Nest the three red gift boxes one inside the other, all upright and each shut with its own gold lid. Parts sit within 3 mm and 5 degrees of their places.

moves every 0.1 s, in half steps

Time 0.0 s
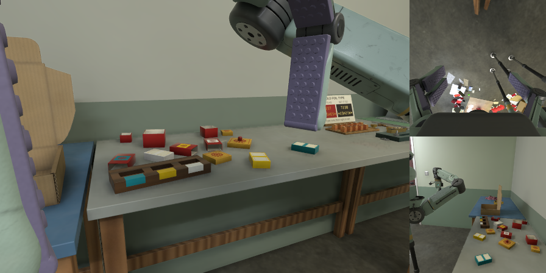C514 R503507272500600500572500569120e526474355

hold
B504502497
B513508489
B525515478
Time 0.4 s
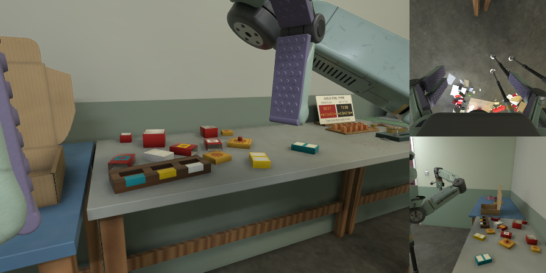C514 R500507275500600500573500568120e524474357

B537521467
B546526460
B551528455
B554529453
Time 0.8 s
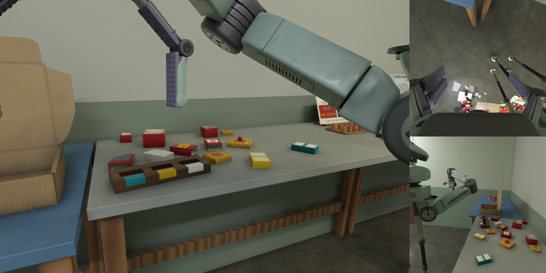C514 R478507299500600500581500558120e514474375

B551528455
B546526460
B538522466
B526515477
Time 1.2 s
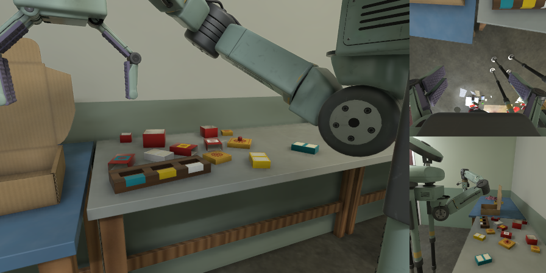C514 R461508324500600500587500549120e504474397

B513508488
hold
hold
hold
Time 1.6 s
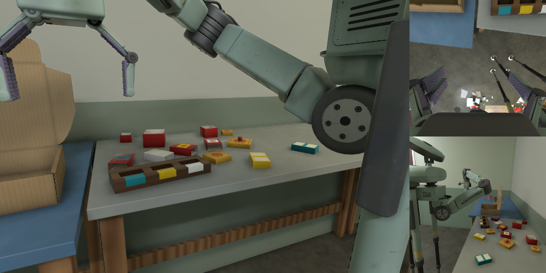C514 R460507326500600500588500548120e503474401

hold
hold
hold
R495506525502502501460
R487512552505504504460
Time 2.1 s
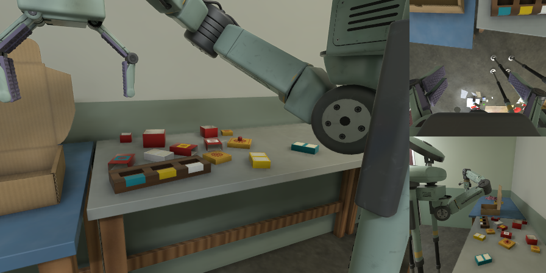C514 R459508328500600500588500548119e504475402

R480518580507504504460
R476522597509506505460
R475524604509506505460
R474524609510506503460
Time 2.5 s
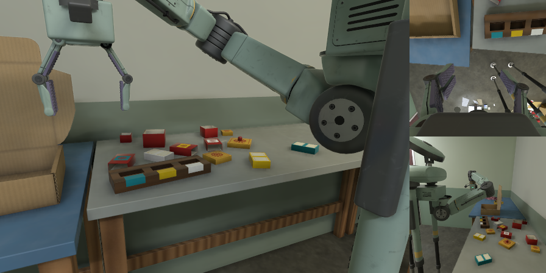C514 R454512347496600506590501544088e511478411

R474524606510506503460
R473524603512506505460
R475526604512506505460
R474526606510506506460
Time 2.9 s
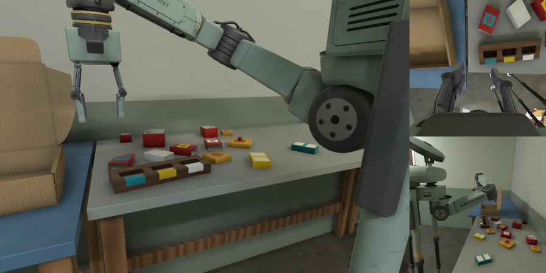C514 R449517369494599514592500540051e518482419

R474524606509506505460
R475524604510506503460
R475524604512506505467
R475524604512506505500
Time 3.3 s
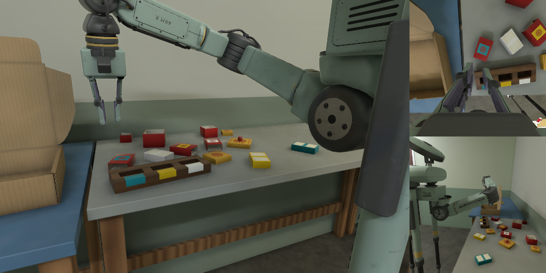C514 R443523392492598521593500536015e524485424

R475524604512506505500
R474526606512506505500
R473526603512506505500
R474526606510506503500
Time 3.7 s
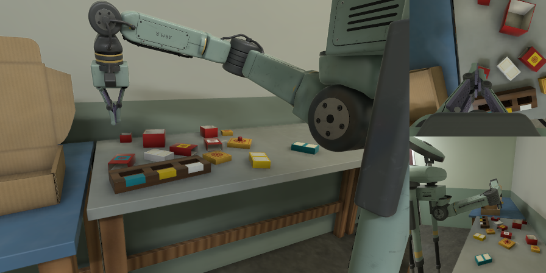C514 R438528414491595529595500532000e527487427

R475526604510506503500
R474526606512508505500
R472526605512506505500e496522505
R472524602512506505500e490524502
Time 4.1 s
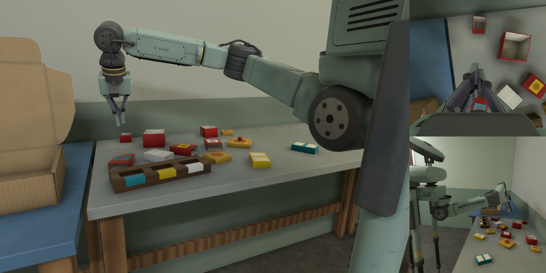C514 R433534437490593536596499527000e527491428

R473528603512506505500
R473526600512506505500
R473528600512506505500
R474528593510506503500
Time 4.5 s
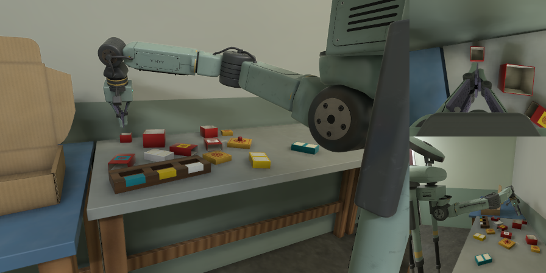C514 R427540459490590543597500522000e523496427

R481524573509504502500
R486520548507502504500
R491512524
hold
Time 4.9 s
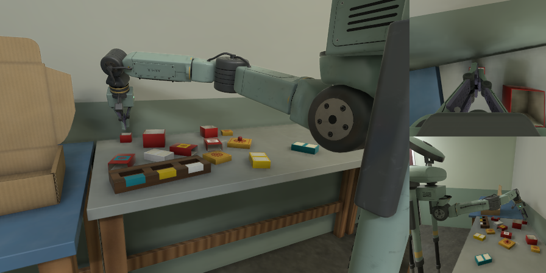C514 R425544471490588547598500520000e519499426

hold
hold
hold
hold
R500510500
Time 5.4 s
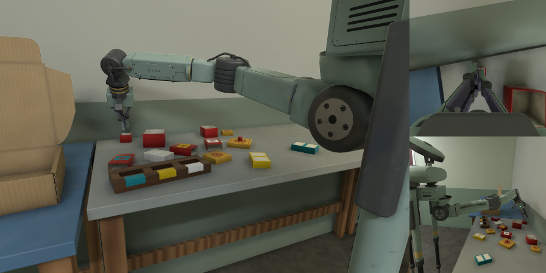C514 R424544471490587548598500520000e519499426

R498522499
R498528499
R500526500
R500520500
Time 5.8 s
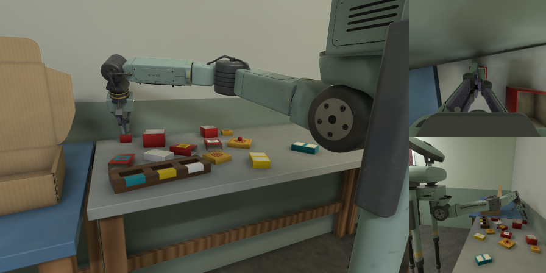C514 R424549470490587548598500520000e520501426

R500516500500500500514
hold
hold
hold
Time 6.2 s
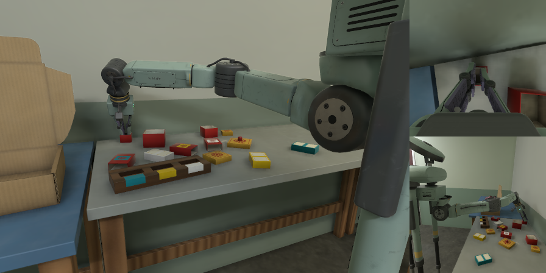C514 R424551470490587548598500520013e520502427

hold
hold
hold
R500492500
R500480500
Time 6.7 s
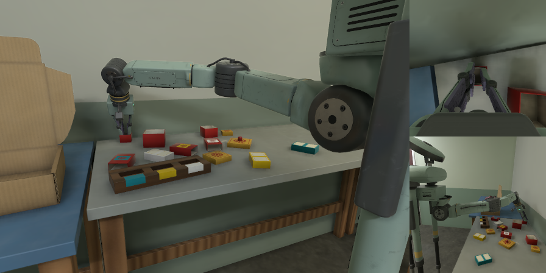C514 R424550471490587548598500520013e520502427

R500466500
R500460500
R500472500
hold
